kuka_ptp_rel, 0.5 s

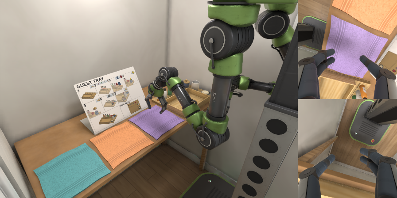R joints -27 -45 140 -40 -93 -94, 205 -236 34, 0 0 -100, -47 88 0, 61, tips 0 -39 146, 12 38 147, -12 38 147. L joints -12 -9 133 -17 -88 -158, 425 181 122, 0 0 -100, 97 26 0, 61, tips 0 40 145, 12 -39 147, -12 -39 147. Torso joints 638. Base. Camera -174 798 677, 63 -60 -50, -69 -72 -2

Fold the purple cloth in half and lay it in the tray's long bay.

R: PTP_REL {A1 5.61, A2 9.93, A3 2.71, A4 1.10, A5 -2.71, A6 -15.88}
R: GRIP(60.9)
L: PTP_REL {A1 1.62, A2 0.18, A3 -1.89, A4 0.95, A5 2.03, A6 -0.82}
L: GRIP(61.5)
SET_base({forward -0.1, left 0.3, turn_left -0.02})
